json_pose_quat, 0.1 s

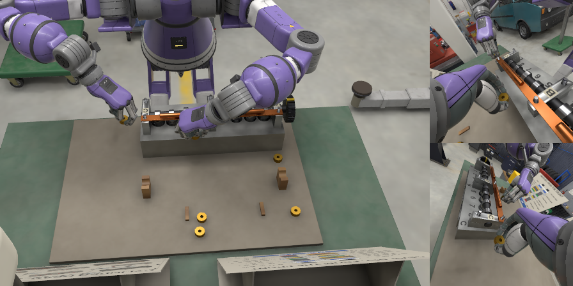R 406 -166 136, 1 0 -100, 51 86 0, 18, tips 15 31 124, 23 65 125, 6 65 125, -10 42 57. L 474 32 130, -23 4 -97, 14 99 1, 19, tips 15 -31 124, 23 -65 125, 7 -65 125, -10 -42 57. Base. Camera 1259 5 1001, -65 7 -76, 9 100 1
{"right": {"position": [0.406, -0.166, 0.136], "rotation": [0.004, 0.263, 0.965, 0.001], "gripper": 0.018, "thumb": [0.015, 0.031, 0.124], "index": [0.023, 0.065, 0.125], "middle": [0.006, 0.065, 0.125], "ring": [-0.010, 0.042, 0.057]}, "left": {"position": [0.474, 0.032, 0.130], "rotation": [0.115, -0.071, -0.991, -0.012], "gripper": 0.019, "thumb": [0.015, -0.031, 0.124], "index": [0.023, -0.065, 0.125], "middle": [0.007, -0.065, 0.125], "ring": [-0.010, -0.042, 0.057]}, "base": [0.000, 0.000, 0.000]}

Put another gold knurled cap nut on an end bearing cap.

{"right": {"position": [0.396, -0.153, 0.162], "rotation": [0.002, 0.180, 0.984, -0.001], "gripper": 0.003, "thumb": [0.016, 0.040, 0.122], "index": [0.023, 0.060, 0.124], "middle": [0.006, 0.060, 0.123]}, "left": {"position": [0.448, 0.043, 0.172], "rotation": [0.115, -0.021, -0.993, -0.006], "gripper": 0.004, "thumb": [0.016, -0.039, 0.122], "index": [0.023, -0.060, 0.124], "middle": [0.007, -0.062, 0.124], "ring": [-0.010, -0.043, 0.056]}}
